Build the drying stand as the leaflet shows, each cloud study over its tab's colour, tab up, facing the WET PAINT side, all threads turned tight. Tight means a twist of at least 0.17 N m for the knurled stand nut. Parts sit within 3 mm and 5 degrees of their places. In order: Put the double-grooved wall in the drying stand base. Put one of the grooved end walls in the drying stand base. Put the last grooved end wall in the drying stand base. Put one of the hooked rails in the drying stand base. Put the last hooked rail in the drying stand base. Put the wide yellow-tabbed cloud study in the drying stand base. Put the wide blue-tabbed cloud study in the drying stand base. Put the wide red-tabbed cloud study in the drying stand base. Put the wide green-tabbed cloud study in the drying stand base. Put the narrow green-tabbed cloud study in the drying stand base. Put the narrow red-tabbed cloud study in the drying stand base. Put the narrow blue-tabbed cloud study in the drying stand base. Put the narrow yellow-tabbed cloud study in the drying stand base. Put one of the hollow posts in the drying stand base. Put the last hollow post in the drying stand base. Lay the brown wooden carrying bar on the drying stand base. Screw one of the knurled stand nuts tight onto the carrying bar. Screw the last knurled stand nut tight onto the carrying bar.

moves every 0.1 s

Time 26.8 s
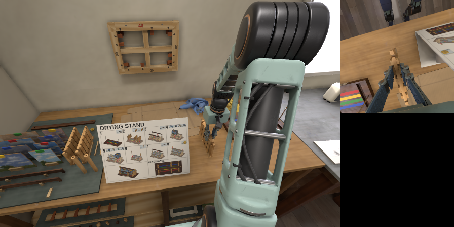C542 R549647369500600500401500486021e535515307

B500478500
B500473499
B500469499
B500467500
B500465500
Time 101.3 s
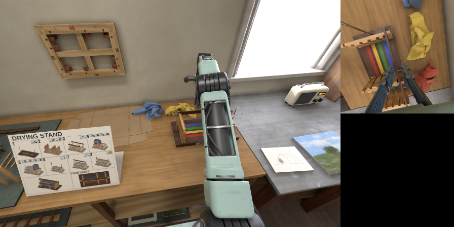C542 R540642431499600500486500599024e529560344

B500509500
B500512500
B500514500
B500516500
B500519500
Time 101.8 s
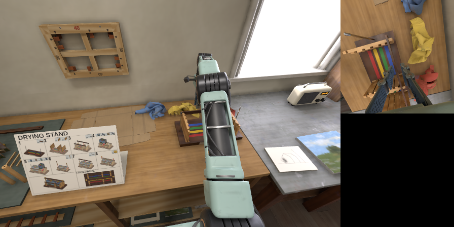C542 R540642431499600500486500599024e529560344

B500522500
B500524500
B500525500
B500527500
B500529500
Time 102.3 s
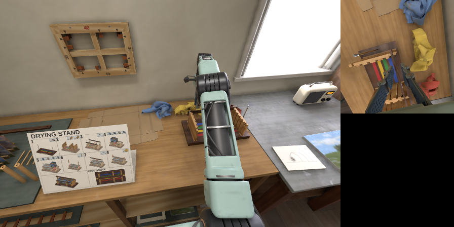C542 R540642431499600500486500599024e529560344

B500531500
B500532500
B500533500
B500535500
B500537500
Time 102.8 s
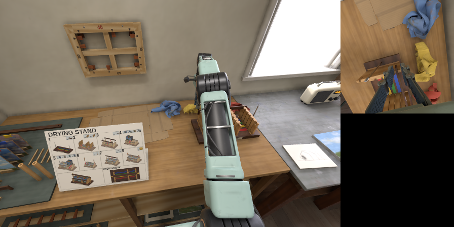C542 R540642431499600500486500599024e529560344

B500538499
B500539499
B500539500
B500540500
B500540500
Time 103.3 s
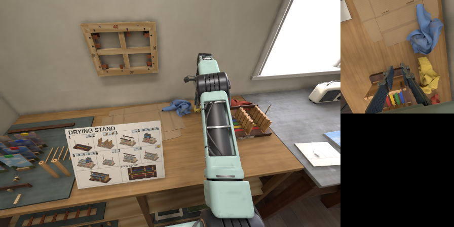C542 R540642431499600500486500599024e530560344

B500540500
B500540500
B500540500
B499540500
B499539500
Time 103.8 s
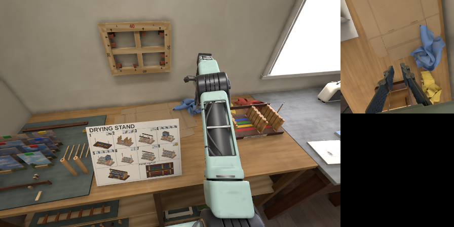C542 R540642431499600500486500599024e530560344

R500500500 B500539500
B500538500
B500537500
B500536500
B500535500
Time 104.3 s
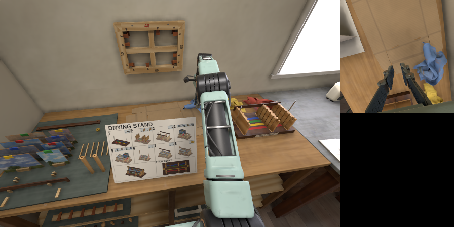C542 R540642431499600500486500599024e529560345

B500533500
B500532500
B500530500
B500528500
B500526500
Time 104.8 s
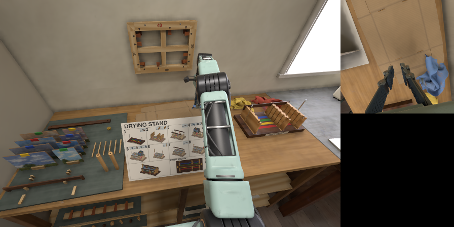C542 R540642431499600500486500599024e530560344

B500524500
B500522500
B500520499
B500517499
B500515500
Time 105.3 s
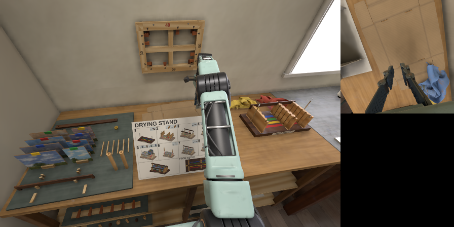C542 R540642431499600500486500599024e530560344

B500513501
B500510500
B500507500
B500505500
hold
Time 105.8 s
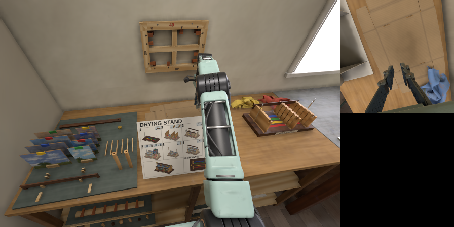C542 R540642431499600500486500599024e529560344

hold
hold
hold
hold
R482499495
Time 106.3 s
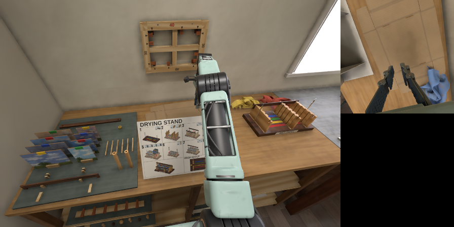C542 R540642431499600500486500599024e530560344

R463499490
R450498485
R447498483
R447498483
R446498482
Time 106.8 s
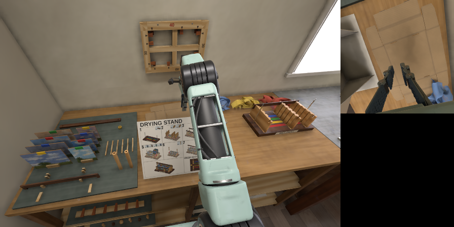C542 R515642423499600500486500599024e515548338

R447498480500499500500
R447498479
R448498479
R448498478
R448498477
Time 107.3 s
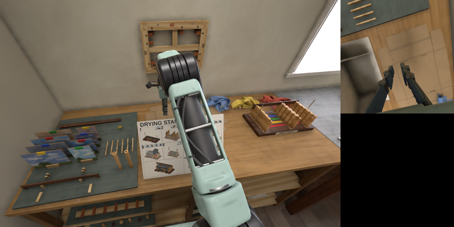C542 R487641412499600500485500599024e501541330

R449498476
R449498476
R449498474
R451498473
R451498473
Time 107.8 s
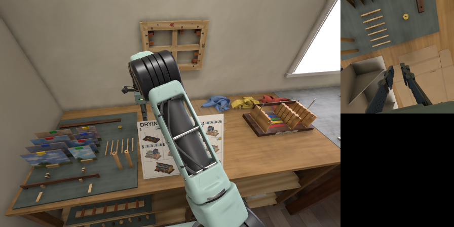C542 R460640398500600500485500599024e489538322

R451498472
R451498471500499500500
R452498469
R453498469
R454499469
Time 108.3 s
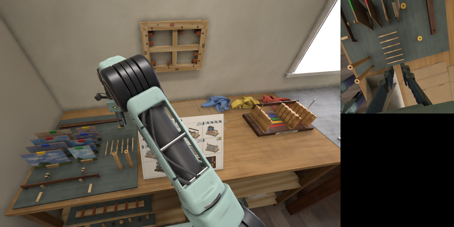C542 R434639382500600500485500599024e478537313

R454499467
R455499466
R455499466
R456501465
R456502464500499501500
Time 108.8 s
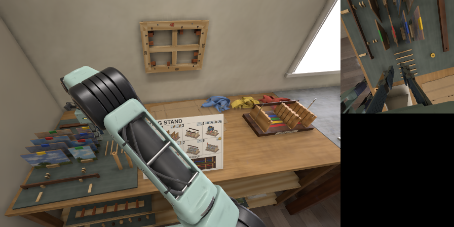C542 R409638364500600500485500599024e467540304

R457503463
R458505463
R458509462
R459512461
R462515462
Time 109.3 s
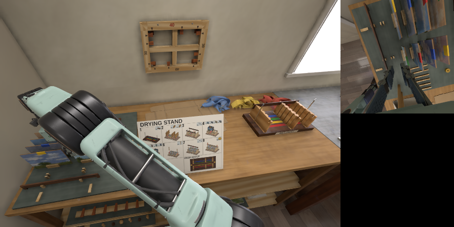C542 R388641346500600500484500599024e456548295

R463520462
R467528466
R472535471
R481539480
R489536489
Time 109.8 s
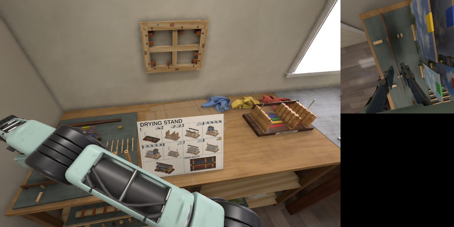C542 R370658327500600500484500599024e446564289

R495522496
R499508499
hold
hold
R500510500
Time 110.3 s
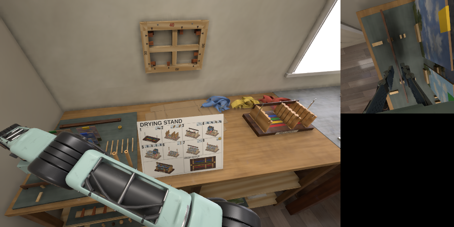C542 R369664326500600500484500599024e445567289

R500519500
R500522500
R500516501
R501511500
R500506500
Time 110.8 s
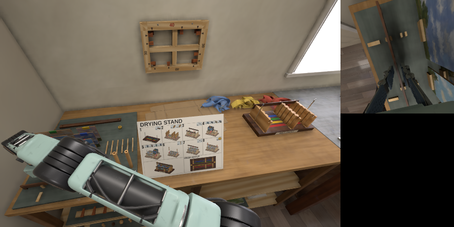C542 R369672326500600500484500599024e444572290

hold
hold
R500500500500499500476
hold
R500500500500500500500
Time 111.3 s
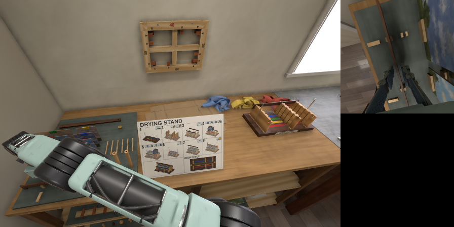C542 R369673326500600500483500599024e444573290

hold
hold
hold
hold
hold
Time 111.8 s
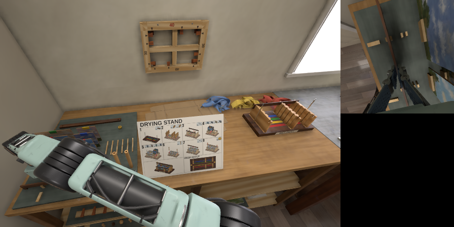C542 R369673326499600500483500599005e444573290

R500497500
R501482500
R505467500
R517462499
R531468498
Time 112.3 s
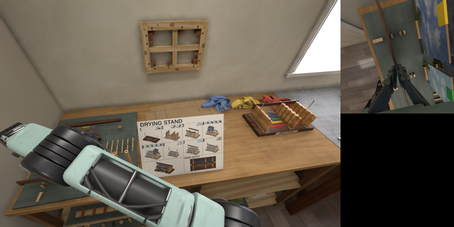C542 R374661325499600500483499599005e447561288

R541477498
R546484497
R549491497
R550494497
R549497497
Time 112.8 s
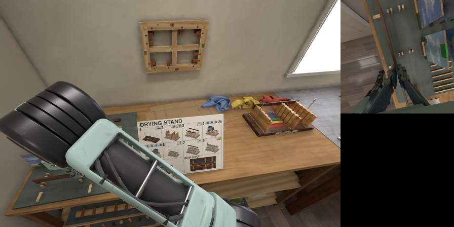C542 R399654324498600501483499599005e460536284

R550498497
R553499496
R557499496
R557499496
R556499496
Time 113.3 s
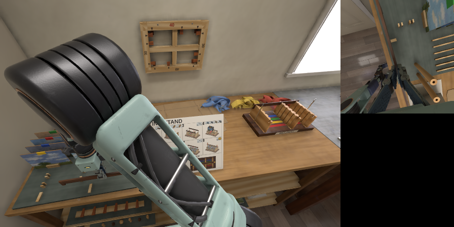C542 R429653322498600501483499599005e475521283

R550499497
R542499498
R524499499
R508500499
hold
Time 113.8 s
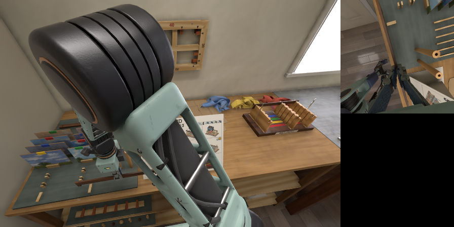C542 R443653321499600500484499599005e484515282

hold
hold
B500498500
B500494500
B500489500
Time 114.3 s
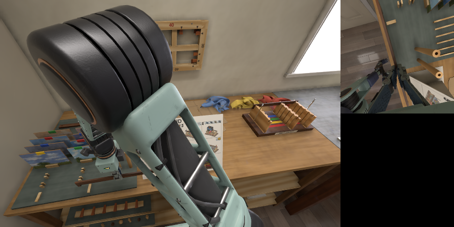C542 R443653321500600500484499599005e483515282

B500485500
B500481500
B500477500
B500474500
B500470500
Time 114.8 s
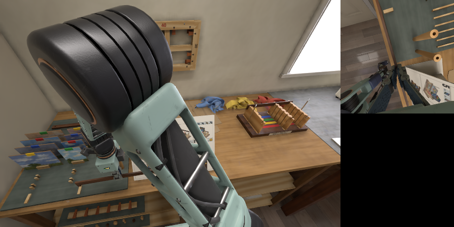C542 R443653321500600500484500599005e482515282

B500468501
B500466501
B500464500
B500463500
B500462500
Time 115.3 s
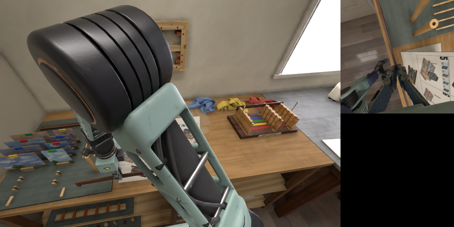C542 R443653321500600500483499599005e484515282

B500462500
B500462500
B500463501
B500465501
B500466500
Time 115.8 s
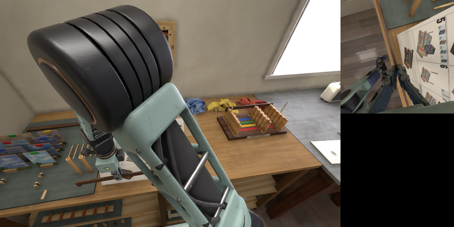C542 R443653321499600500484499599005e482515282

B500469500
B500472500
B500475500
B500478500
B500482500
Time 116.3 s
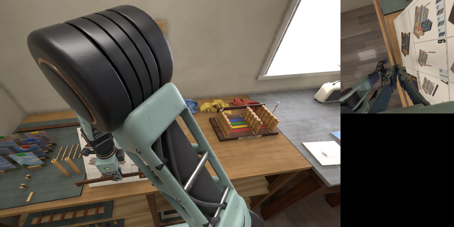C542 R443653321499600500483500599005e483515282

B500486500
B500491500
B500495500
hold
hold
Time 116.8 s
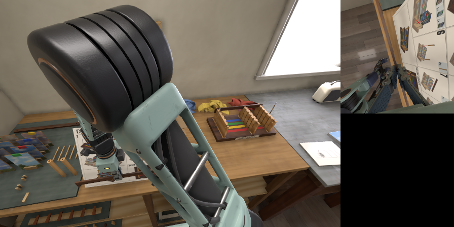C542 R443653321499600500483499599005e484515282

hold
hold
hold
R518497503
R536494505
R548492508
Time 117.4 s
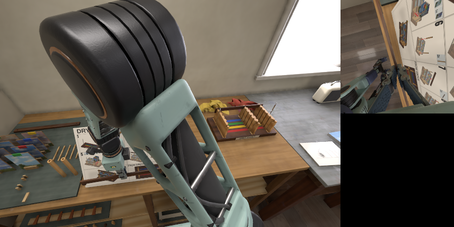C542 R451652322499600501483499599005e489513282

R551492509
R553492510
R553492511
R553492512
R553492513500501499500
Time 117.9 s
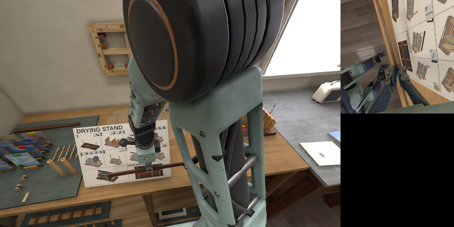C542 R479647328498600501483499599005e505507281

R552492514
R552492515
R551492516
R551492517
R551492517
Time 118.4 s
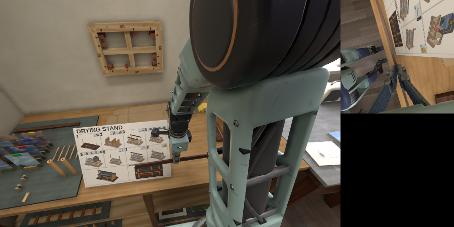C542 R506643336498600501484499599005e516504281

R551492518
R550492519
R549492521500501499500
R549492521
R550491522
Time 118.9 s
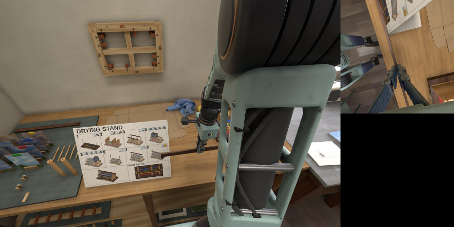C542 R534638346498600500485499599005e521505286

R548492523500500499500
R548492524
R548492525
R547492525
R547492526
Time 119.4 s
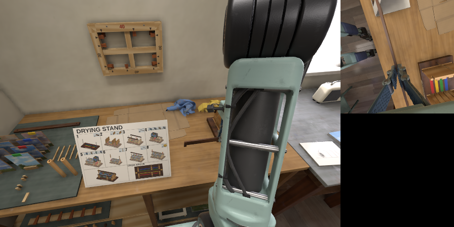C542 R560634359499600500485500599005e527510299

R546492527
R545493528500501499500
R546493529
R546495530
R545496530
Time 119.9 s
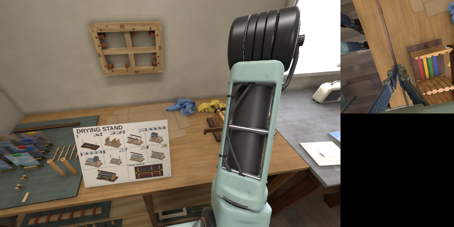C542 R585630374499600499486500599005e537520314

R543498531
R544499532
R543502533
R542506534
R541512535
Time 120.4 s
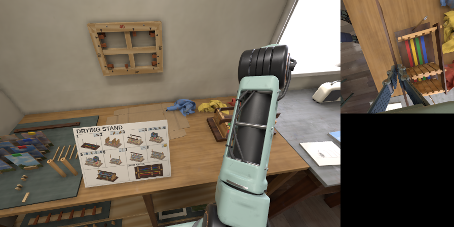C542 R608630392499600499486501599005e553538328

R538518533
R527525524
R516528515
R507518508502501499500
R502506503
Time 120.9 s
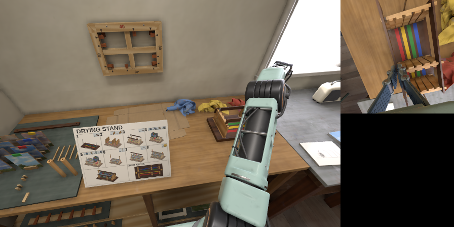C542 R621642402499600500486500599005e566560335

hold
hold
R500504500
R500509500
R500512500
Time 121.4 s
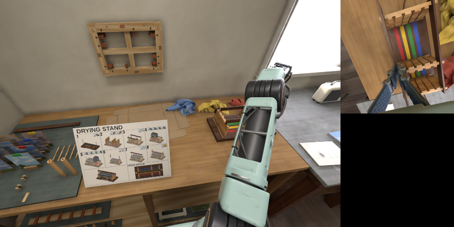C542 R621644402499600501487499599005e566560335

R500511500
R500510500
R500509500
R500507500500499500500
R500504500500498500500
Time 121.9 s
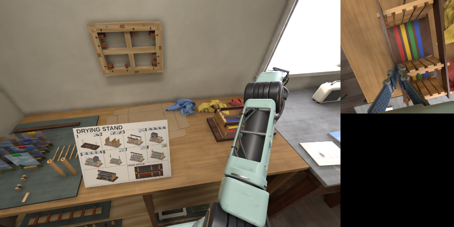C542 R621649402499600501486499599005e566562336

R500502500500500500500
R500502500500502500500
R500504500
R500506500500500500500
R500508500
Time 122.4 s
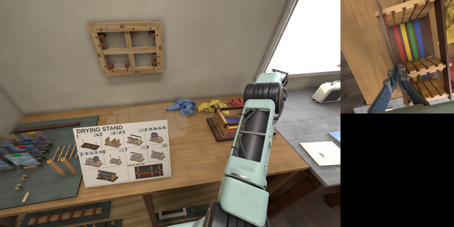C542 R621651402499600501487499599005e566563336

R500509500
R500506500
hold
hold
R500501500500500500518
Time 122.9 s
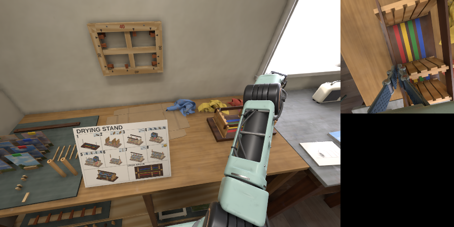C542 R621654402499600501486499599005e566564336

hold
hold
hold
hold
hold
R500490500
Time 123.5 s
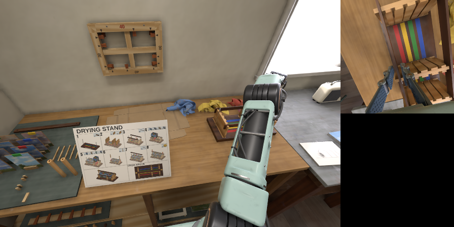C542 R621654402499600501486499599024e566564336

R500473500
R496459499
R489452498
R478455496499500500496
R467462493
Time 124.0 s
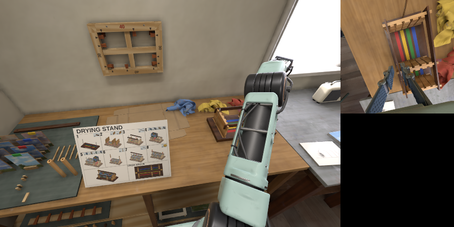C542 R616634402499600501486499599022e561552333

R458469491
R454475491e462463488
R451480491e462467487
R450484490
R450486489
